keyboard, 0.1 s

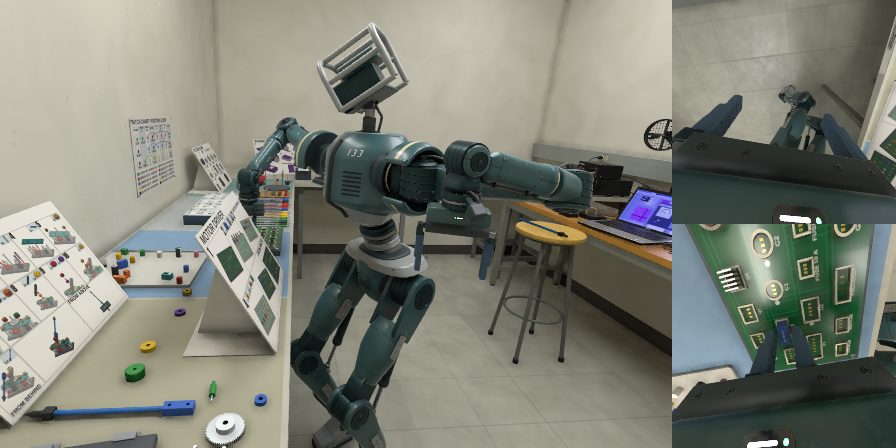R -303 443 1296, 0 100 0, 99 0 11, 23. L 232 276 651, -1 100 0, -97 -1 23, 110. Base. Camera 500, 1 29 96, 100 -5 0

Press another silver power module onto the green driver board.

R> a6 r3 w1 q1
